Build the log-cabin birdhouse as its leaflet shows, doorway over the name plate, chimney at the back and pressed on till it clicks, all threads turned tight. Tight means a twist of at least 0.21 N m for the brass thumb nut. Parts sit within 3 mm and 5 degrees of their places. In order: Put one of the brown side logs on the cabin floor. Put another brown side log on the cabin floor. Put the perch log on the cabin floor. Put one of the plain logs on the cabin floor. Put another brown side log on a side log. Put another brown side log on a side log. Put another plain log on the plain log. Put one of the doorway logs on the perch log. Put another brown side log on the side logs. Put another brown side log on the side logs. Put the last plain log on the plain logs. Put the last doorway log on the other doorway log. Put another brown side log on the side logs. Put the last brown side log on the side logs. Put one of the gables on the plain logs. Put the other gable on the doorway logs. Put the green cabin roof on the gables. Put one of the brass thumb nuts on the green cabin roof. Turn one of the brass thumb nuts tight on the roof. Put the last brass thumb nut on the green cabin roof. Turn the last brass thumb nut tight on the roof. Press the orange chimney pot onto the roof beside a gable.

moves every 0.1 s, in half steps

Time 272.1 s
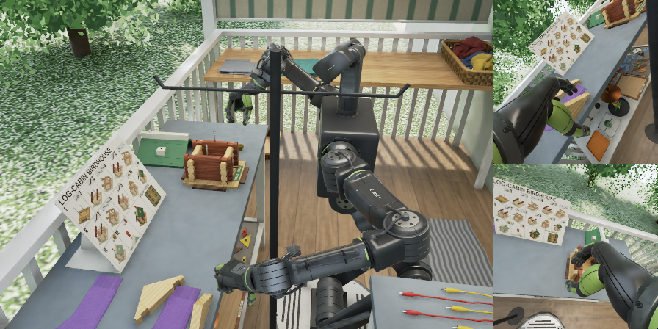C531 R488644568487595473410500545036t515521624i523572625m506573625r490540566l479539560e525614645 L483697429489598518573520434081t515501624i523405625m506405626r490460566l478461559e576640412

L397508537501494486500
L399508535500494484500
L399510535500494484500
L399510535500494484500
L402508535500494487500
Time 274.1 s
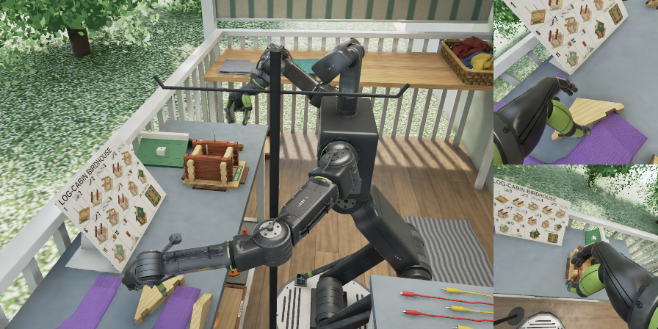C531 R487644568487595473410500545036t515521624i523572625m506573625r490540566l479539560e525614645 L424715450515597520580500440081t515501624i524405626m506405626r490460566l478461559e509659429

L498528504
R504498502 L501530502
L503530500
L503526500
L501516502
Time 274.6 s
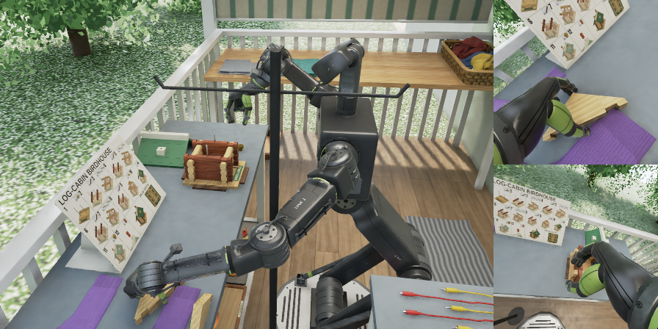C531 R488644568487595473410500545036t515521624i523572625m506573625r490540566l479539560e525614645 L424723450515597520580500440081t515501624i524405626m506405626r490460566l478461559e508663432

L501506502
hold
hold
L504498502
hold
Lt500494500i500511500m500511500
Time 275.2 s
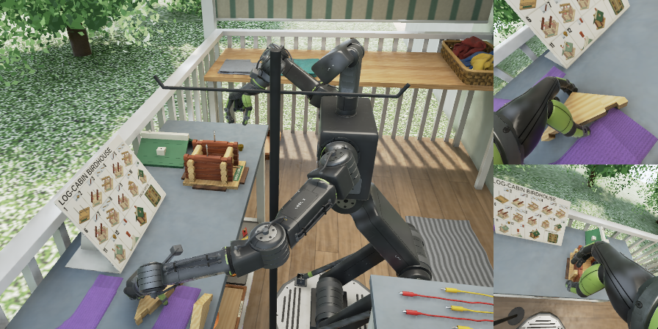C531 R488644568487595473410500545036t515521624i523572625m506573625r490540566l479539560e525614645 L424724450514597520580500440081t515501624i524405626m506405625r490460566l478461559e508663432

hold
Lt500494500m500505500
Lt500494500m500503500
Lt500490500i500503500m500504499
Lt501473498i499512499m500513498r500500497l501500498
Lt503458492i498521497m500521495
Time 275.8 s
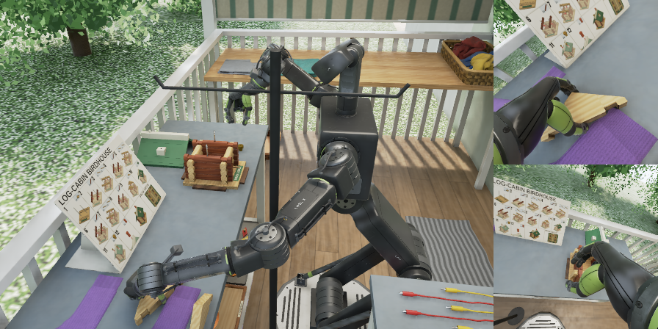C531 R488644568487595473410500545036t515521624i523572625m506573625r490540566l479539560e525614645 L424724450514597520580500440063t515493624i524415625m506414625r490460564l479461558e508663432

Lt503460493i498520498m500520496r500500497l501499497
Lt502464493r500500497
Lt502470496i498515499m500516498r500500497l501500498
R500502497497500500500 Lt501475497i498513499m500513498r500500497l500500498
R493506488494502500500 Lt501482499i499510500m500510499r500500497l500500498
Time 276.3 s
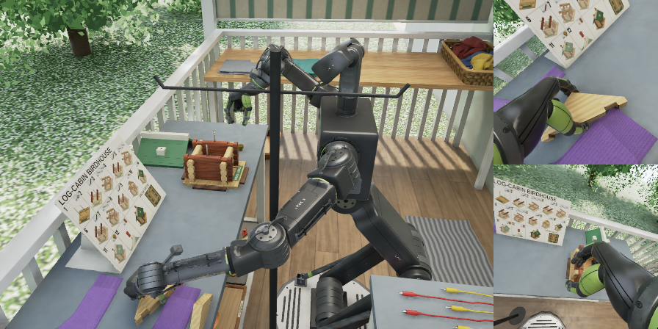C531 R487644567487595472411501545036t515521624i523572625m506573625r490540566l479539560e525614645 L424724450514597520580500440063t515493625i524415625m505415625r490460560l479460555e508663432

R486514478487504497500 L501490502t500487499i499507500m501507499l500500498
R480520470481506495500 L501476502t500490500i499506500m501506500r500499497l500499498
R478524464475506495500 L504456505t500486499i498508499m501508499l500499498
R476526462469508494500 L506440508498502501500t501481499i498510500m500510499
R476526462467510491500 L515430527497510505500t501476498i498512499m500511498r499499499l500499499
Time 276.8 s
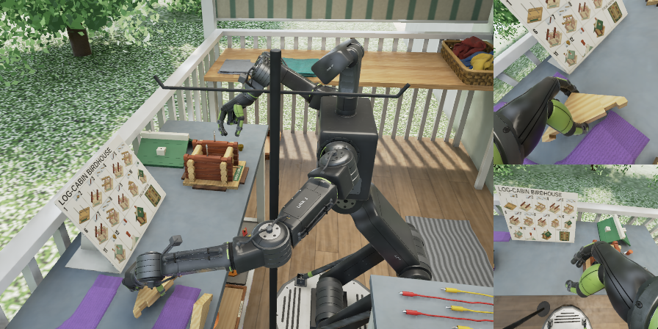C531 R480651556490587452414516548036t515521624i523572625m506573625r490540566l479539560e519621642 L425714451514597519579500439063t515494624i524415626m506416625r490459557l478459552e509660430

R476526462465510490500 L526432556495520509500l500499499e525472477
R476526465467510491500 L535444573494526515500t501477498i499511499r500499499e526474475
R479526468465510490500 L537454576494530518500t502478498r500498499
R479524468467510489500 L538462573494532518500
R479524468466510487500 L535466570497532518500t501479498i498510499m501509498
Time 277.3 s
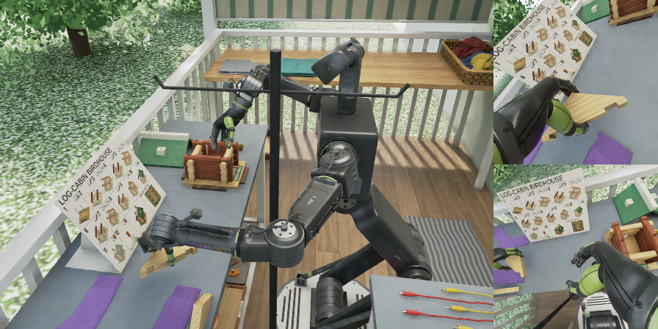C531 R474657545493569428421541547036t515521624i523572625m506573625r490540566l479539560e515633641 L433702470502599510560507420063t515494624i524416625m505416625r490457556l478458551e516654424

R479526468467510486500 L534468565497532518500t501480499m501509499
R480528470467510486500 L533470564497530518500t501481499i498509500
R483532470469510485500 L533470564500530518500m501508499
R482536473469510485500e493550495 L534470563500532518500
R482542473470510483500e496554495 L534470563503532519500t501480498i498510499m501510498
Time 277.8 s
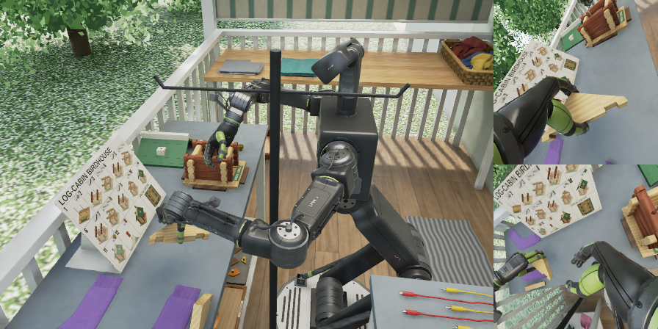C531 R468666535494545411434565537036t515521624i523572625m506573625r490540566l479539560e512647639 L441694487487599510532514406063t515494624i524415626m506415625r490457556l478458551e518654422

R484548474469510482500e498558494 L534470565503532519500t501478498i498511499e495498504
R488554476470508480500 L534468568503532519500t501477498m501511498e490492506
R490558482473508483500 L535466573504530517500t501478498m501510498
R495560488480508485500 L539468574506528516500t501479498
R499552496487506490500 L539464574506526516500
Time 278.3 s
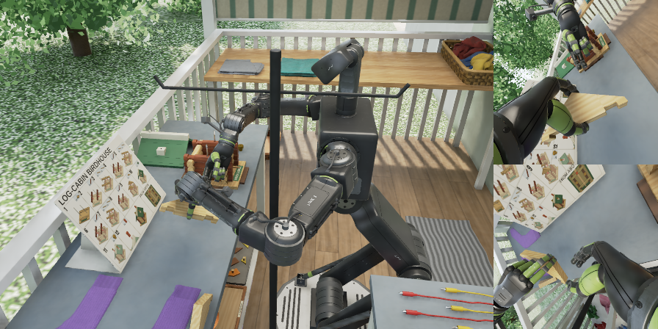C531 R464681530493524403448582524036t515521624i523572625m506573625r490540566l479539560e513663638 L450686506475595519501520402063t515494624i524416625m506416625r490457556l478458551e516653424

R502536499493502495500 L535468567505520512500t501481499i498510500m501509499
R503516500 L527476553502512506500
L517482533i498509499
L509490514t501480499i498510499
Lt501479498i498511499m500510498
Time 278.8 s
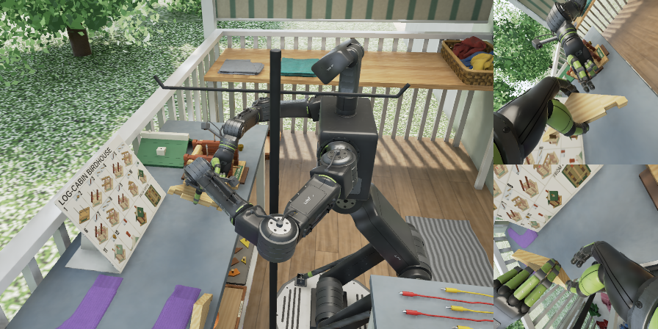C531 R464685529493522403449583523036t515521624i523572625m506573625r490540566l479539560e514667638 L455681516472593523493521403063t516494624i524415625m506416625r490457556l478458551e512653426

hold
Li498510499
L503498503t500481499m501509499
Li498509500
R503496503 Lt500482499m501508499
hold
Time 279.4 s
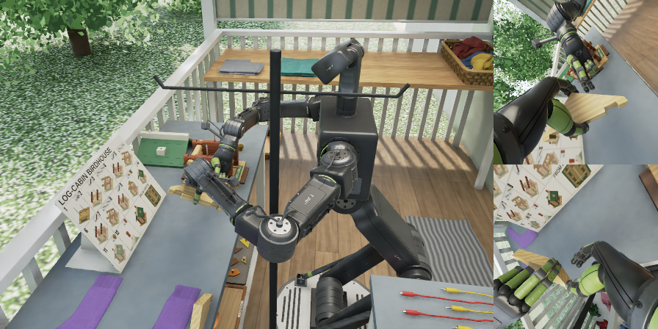C531 R464684529493522403449583523036t515521624i523572625m506573625r490540566l479539560e514667638 L455681516473593523493521403063t515494624i524415626m506415625r490457556l478458551e512653426

Lt500481499
Lt501479498i499511499m501510498
hold
R503496500
R501496489497500497500 Li498510499
R498498473496500495500 Lt501481499m501509499
R498504463 Li498509499m501508499
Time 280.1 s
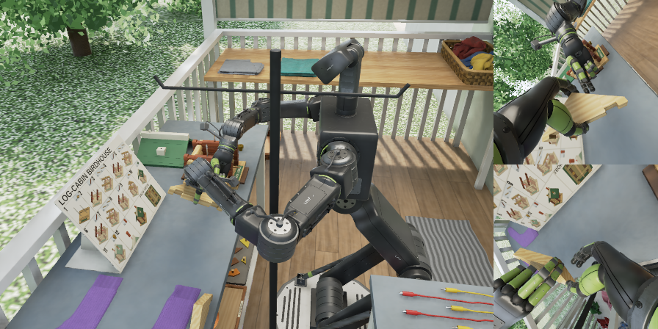C531 R464684526493521402451584522036t515521624i523572625m506573625r490540566l479539560e512667636 L455681516473593523493521403063t515494624i524416625m506416625r490457556l478458551e512653426

R499508459 Lt501483499i498508500
R499508462e484500469
R500504466 Lm501508499
R499502474 Lt500483499
R501502483 Lt500482499i498510499
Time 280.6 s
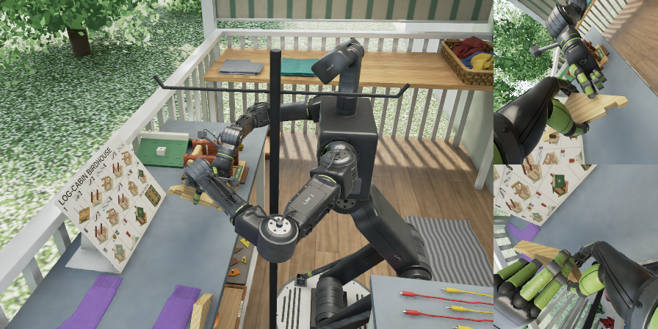C531 R463686516493521402451584521036t515521624i523572625m506573625r490540566l479539560e508668627 L455681516473593523493521403063t516494624i524415626m506415625r490457556l478458551e512653426

R502500493 Lt500481499m501509499
hold
hold
Rt500507500i500494500m500494500 Lt501482499i498509500
Rt500505500i500498500m500498500
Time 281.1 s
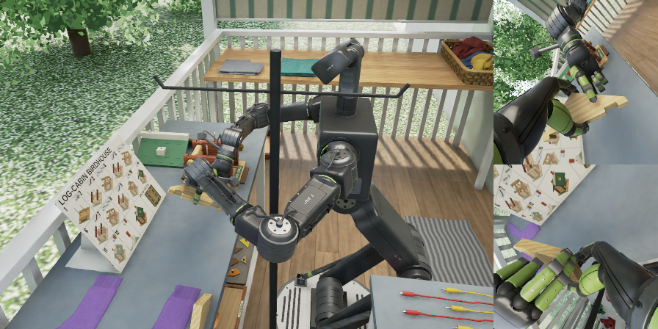C531 R463686515493521402451584521030t515524624i523570625m506570625r490540566l479539560e508668626 L455681516473593523493521403063t515494624i524415625m506415626r490457556l478458551e512653426

Rt501518496i499491498m500492497r500500498l500500498
Rt500504500i500495500m500495500r500500499l500499500
Rt500499500
Rt501507498i500497499m500498499l501500500 Lt501480498i498510499
Rt503526490i499490496m499491495r500500498l501501498
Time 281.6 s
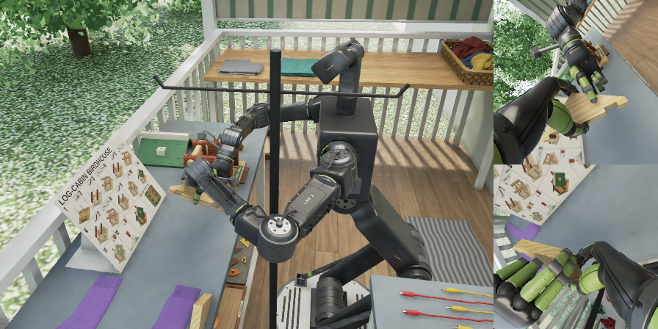C531 R463686515493521402451584521020t515530624i523565625m506565625r490540565l479539559e508668626 L455681516473593523493521403063t516494624i524415626m506415626r490457556l478458551e512653426

Rt505540481i498483493m499485492r500500497
Rt505538481i498482493m499483492l501500497 Lt500482499
Rt505538481i497480493m499482492r500500497 Lt500483499i498509499m501508498
Rm499481492r500500497l500500498 Lt500484500i498508500m501508499
Rl500500498 Lt500485500m501507499
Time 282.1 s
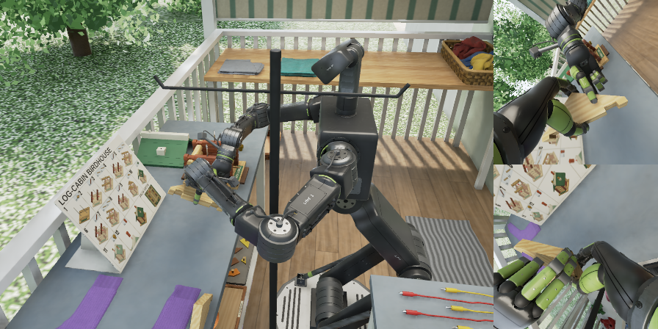C531 R463686515493521402451584521017t515532623i522565625m504564624r490540560l479539555e508668626 L455682516473593523493521403064t516494625i524415626m506415625r490457556l478458551e512653426

Rr500500497l500500498
Rt505537481i499481493m501483492l500501498 Lt500480498i498510499m500509498
Rt505535483i499482494m501484493r500501497l500501498 Lt501474497i498513499m500512498
Rt504534484i498483494l500501498 Lt501472497i498514499m500513498
Rt504533484m499485493 Lt501474497m501512498
Rt504532486i498484495m499486494r499501499l500501499 Lt500487499i499507499m501506499
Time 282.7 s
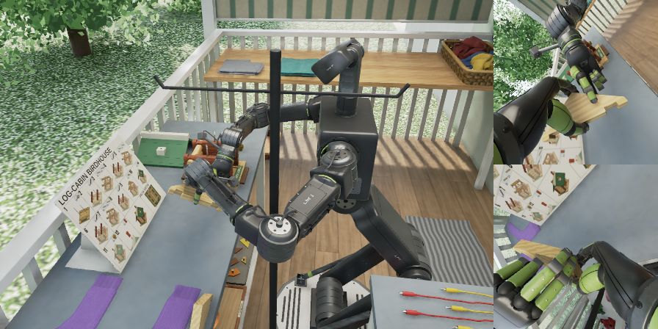C531 R463686515493521402451584521017t515532623i523565625m506565624r490541557l479541552e508668626 L455681516473593523493521403063t516493624i524416626m506416625r490457556l478458551e512653426

Rt504531486l500501499 Lt500501500i500499500m501500500
Ri499485494r499501499 Lt500502500i500498500m500498500
Rt503530487r500501499 Lt500504500i500496500m500496500
Lt500508500i500491500m500490500r500501502l500501501
Li499491500r500504504l500500503
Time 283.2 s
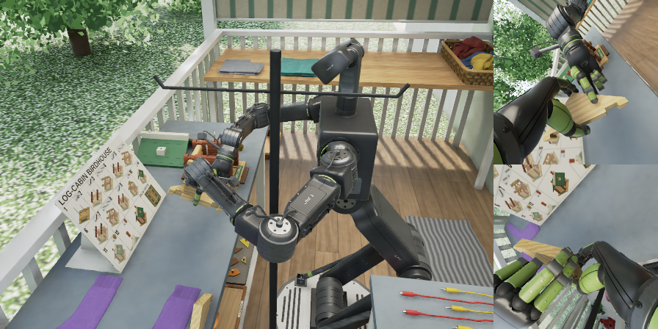C531 R463687515493521402451584522018t515532623i524565625m506565624r490542556l478542551e508668626 L455681516472593523493521403078t516501624i524408626m506408625r490457557l478459552e512653426

Rt504531486i498484495r500501500 Lt499503500i499495500r500501505l500501503
Rt504532485m500485493 Lr500501503l501502506
L503492500r500499504
Ri497483494 L506482498t500499500l500500503
R501496510501498502500 L512466493r500499503l500500502
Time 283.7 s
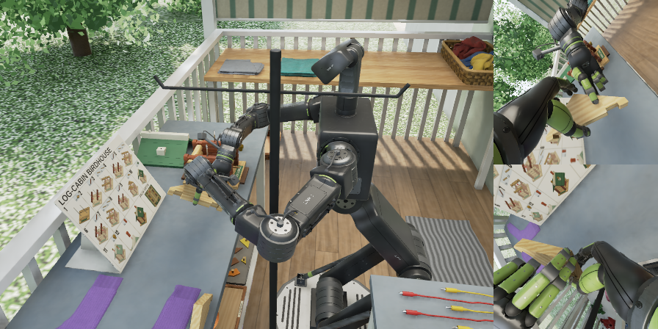C531 R463687515494521402451584521018t516532623i523565625m507565624r490543556l478542551e508668626 L455679515473593523493521403082t515502624i523405626m506405625r490459563l478460558e512652426

R498492523503496503500 L518450490r500500502
R494484542505496503500 L521434488
R490478563511494507500 L527422485r500501501
R486474580515490511500 L526438481r500501501
R482470594520486515500e520456551 L519476476l501500501
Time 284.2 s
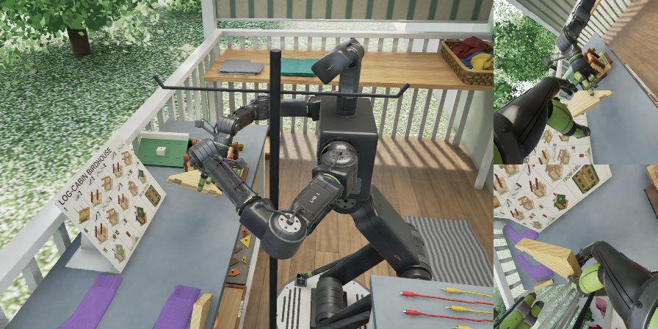C531 R460682531498530405444579526017t516532623i522565625m506565624r490543556l478542551e511664635 L461663510472593523493521403082t515502624i523405626m506405625r490460565l478461559e515648424

R480466598526484515500 L519506466500498497500
R479466599530484517500 L524520448500494494500r500500501
R482468594530482517500 L531526432501492492500
R484468589530482517500 L538532418501488489500
R484470584530482517500t502532485i499482494 L542536413503486487500
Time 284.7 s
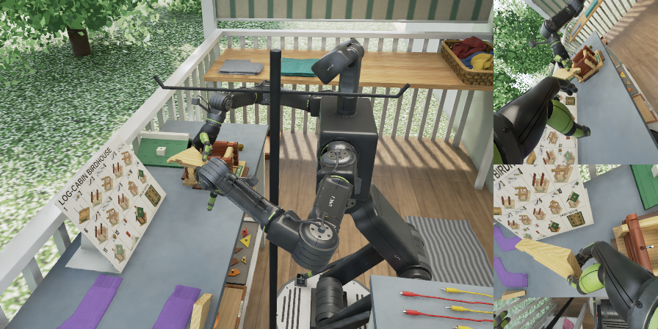C531 R454675557506556417428560535017t516532623i522565625m506565624r490543556l478542551e517652646 L469671492477595522502523403082t515502624i523405626m506405625r490460566l479461560e532648415

R486472583530482517500 L542536410501486486500
R483472582531484515500e514464517 L542536407501486483500
R483474579530484514500e516462516 L541538408503484485500
R485474578530482514500e514470514 L541538408503484485500
R488474578530482514500t502531486i497484494 L543540409503486485500e570484496
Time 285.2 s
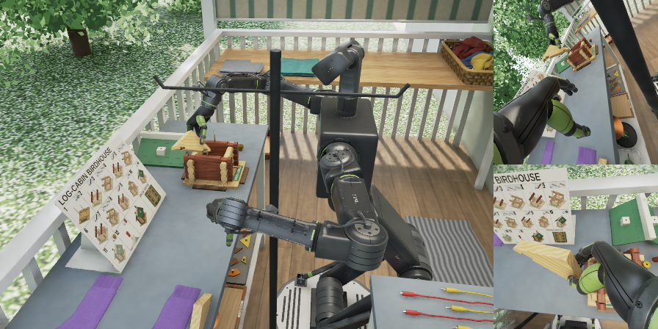C531 R449669580509578438415539536017t515532623i524565625m507565624r490543556l478542551e521644651 L480681467488597522520524405082t515502624i523405626m506405625r490460566l479461560e557644410

R485472578531482515500 L539542415503488487500e557490499
R486478580532482513500 L535550426502490490500
R484472581532484513500 L528548443502492493500
R486474583533484511500 L517546465499496496500
R484476587533482511500 L510532484499498498500
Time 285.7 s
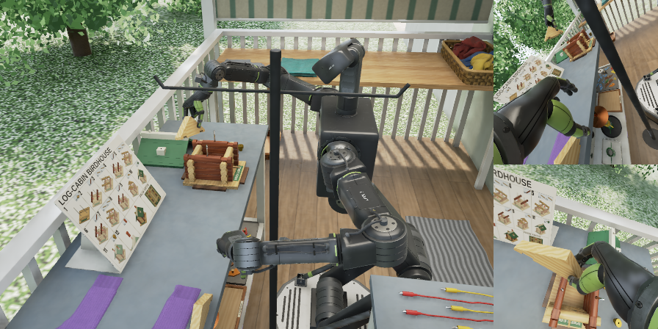C531 R445663603507594466406518530017t515532623i523565625m507565624r490543556l478542551e525637654 L487695451493597524528525407082t515502624i523405626m506405625r490460566l479461560e567642410

R483484592533482511500 L505512496
R485504594530484511500
R487534584529484510500e521508519
R492564565528486508500e522520520
R497580537522488508500e517528517
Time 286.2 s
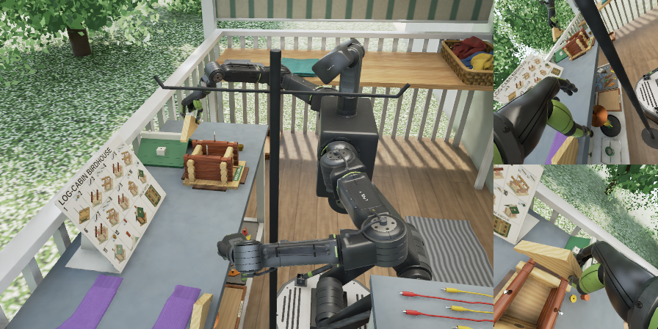C531 R440672625502600494402503519017t515532623i523565625m507565624r490543556l478542551e530639659 L487696451493597523528525407082t515502624i523405626m506405625r490460566l479461560e568642410

R500578516515492506500
R503562503508496504500
R503540500 L503498500
R503514500
R504500502
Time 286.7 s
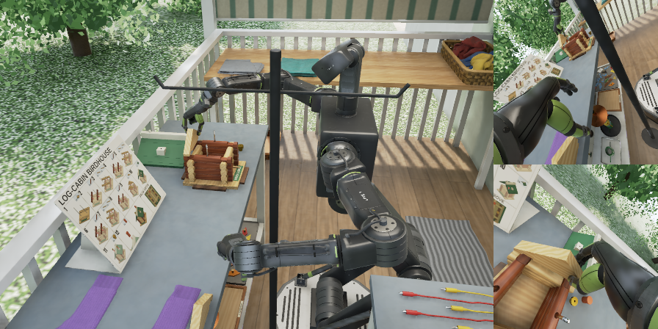C531 R440684626500600500401500516017t515532623i523565625m507565624r490543556l478542551e531644661 L487696451493597523528525407082t515502624i523405626m506405625r490460566l479461560e568642410

hold
hold
hold
R513496494497500503500
R525494487494502505500
R521494490
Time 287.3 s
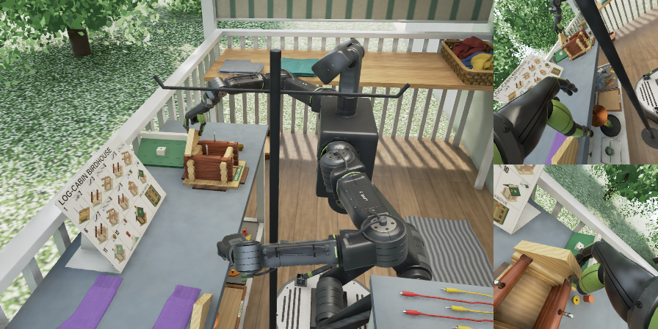C531 R442684625498600498401498517017t515532623i523565625m507565624r490543556l478542551e534645662 L487696450493597523528525407082t515502624i523405626m506405625r490460566l479461560e568642410

hold
R501498502499500498500 L501498502
hold
hold
R503500500
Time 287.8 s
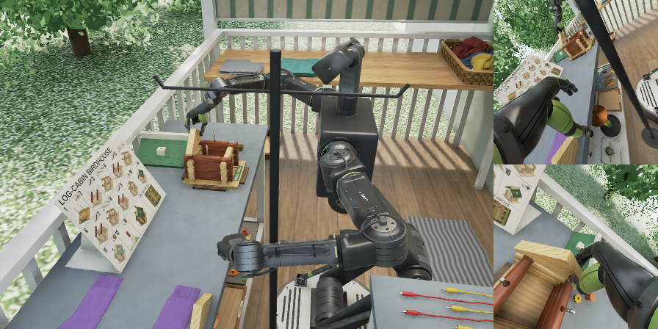C531 R443684624498600497401499517017t515532623i523565625m507565624r490543556l478542551e534645662 L487696451493597523528525407082t515502624i523405626m506405625r490460566l479461560e568642410

R504502499500500503500
hold
R503500503
R503508503
R503518503
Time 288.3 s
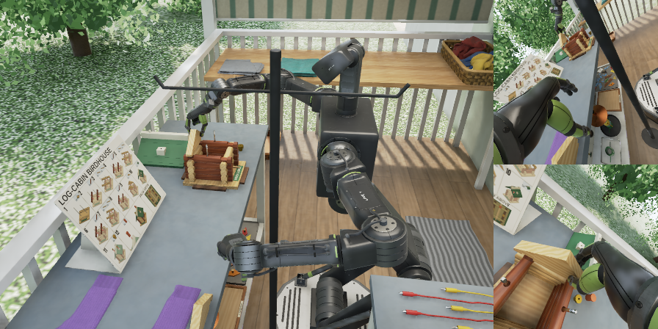C531 R443685624497600497401498517017t515532623i523565625m507565624r490543556l478542551e534646663 L487696451493597523528525407082t515502624i523405626m506405625r490460566l479461560e568642410

R501524502
R501522502
R503518500
R504512502
hold
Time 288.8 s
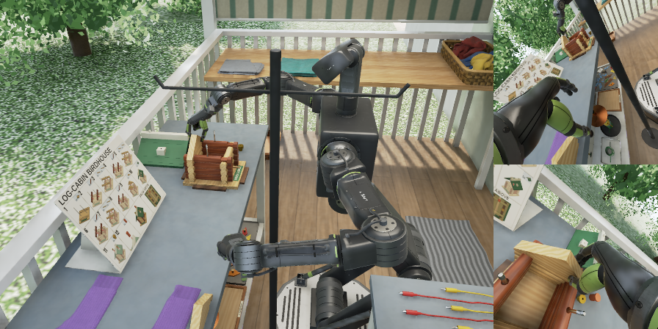C531 R443691624497600497401497517017t515532623i523565625m507565624r490543556l478542551e535648663 L487696451493597523528525407082t515502624i523405626m506405625r490460566l479461560e567642410

Rt504531486i499483494
hold
hold
R501502502t501517494i498491497m499492497 Lt500488500i500511500m500512500
Rt499500500i499500500m499500500
Rt499498500i499502500m500502500 Lt500489500i500511500m500512500
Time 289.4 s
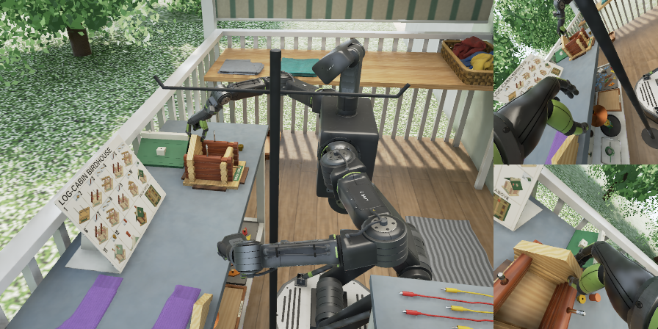C531 R443691624497600497401497517020t515530624i523566625m506566625r490543556l478542551e535648663 L487696450493597523528525407061t515491624i523415626m506415625r490460566l479461560e568642410

Rt500496500i500504500m501504500 Lt500490500i500511500m500512500
Rt500491500i500508500m501508500r500499502l500499501 Lt500490500i500511500m500511500
R501498502t500491500i500508500m500508500r500500504l501497503 Lt500491500i500505500m500505500
Rt500494501i500503501m500503501r500499504l501498505 Lt500498500i500504500m500503500
Rr500497504 Lt500501500i500501500m500501500
